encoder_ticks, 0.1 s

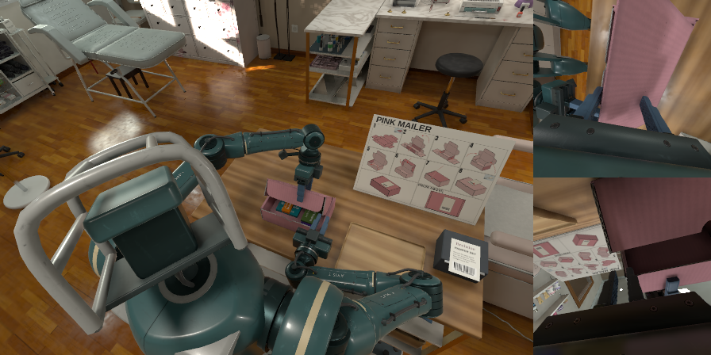R joints 58 37 -112 128 -41 -101 104, 426 -118 118, 100 -1 -6, 1 100 0, 16. L joints 93 -1 -97 55 110 -95 -35, 484 -32 151, -28 1 -96, 96 -1 -28, 66. Torso joints 430. Base. Camera -62 -248 897, 56 37 -74, 45 -89 -10
2704,2475,776,3506,1582,900,3230,16,3109,2035,941,2679,3300,964,1655,66,430,0,0,2048

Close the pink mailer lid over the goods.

2721,2572,758,3578,1560,927,3235,16,3133,2068,906,2779,3286,1035,1713,65,426,0,0,2048
